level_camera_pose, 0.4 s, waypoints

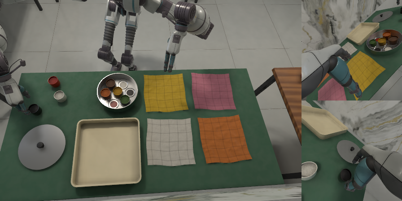R -607 945 406, 1 100 -1, 29 -1 -96, 54, tips 21 7 153, 21 109 154, 9 54 93. L 149 840 653, 0 100 0, 22 0 98, 119, tips 21 13 152, 30 -130 154, 6 -130 154. Base. Camera 1850, 5 90 42, 100 -5 0
R348736352501600499529499404054t500500500i500500500m500500500 L537710413500600500522500598119t500500500i500500500m500500500 B500500500

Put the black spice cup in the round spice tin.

R348740352501600499529499404055t500501500i500499500m500500499
